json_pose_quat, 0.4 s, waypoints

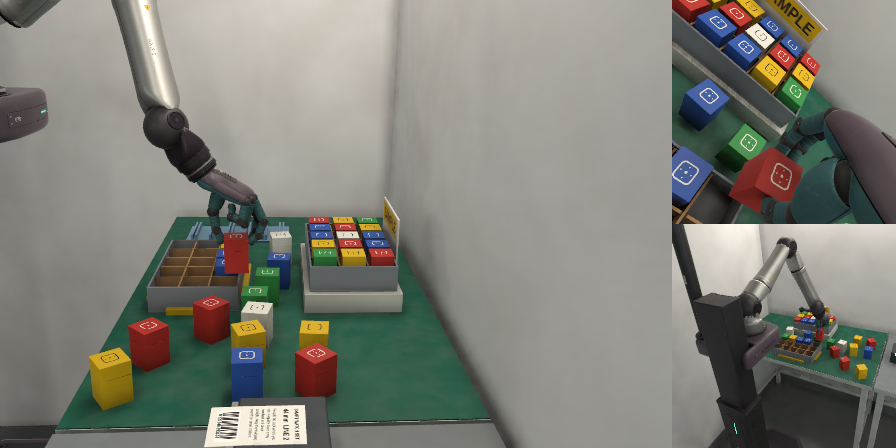R 563 -121 148, 1 -1 -100, 100 9 0, 40, tips 15 19 124, 24 75 125, 6 75 125, -10 42 56, -22 41 51. Base. Camera 667 -1239 520, 7 95 -29, 100 -6 3
{"arm": {"position": [0.563, -0.121, 0.148], "rotation": [0.004, 0.675, 0.738, 0.000], "gripper": 0.040, "thumb": [0.015, 0.019, 0.124], "index": [0.024, 0.075, 0.125], "middle": [0.006, 0.075, 0.125], "ring": [-0.010, 0.042, 0.056], "little": [-0.022, 0.041, 0.051]}, "base": [0.000, 0.000, 0.000]}

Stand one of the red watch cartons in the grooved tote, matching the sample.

{"arm": {"position": [0.535, -0.102, 0.148], "rotation": [0.003, 0.700, 0.714, -0.002], "gripper": 0.026, "thumb": [0.016, 0.031, 0.122], "index": [0.023, 0.069, 0.125], "middle": [0.006, 0.068, 0.124], "ring": [-0.010, 0.042, 0.057], "little": [-0.021, 0.041, 0.051]}}
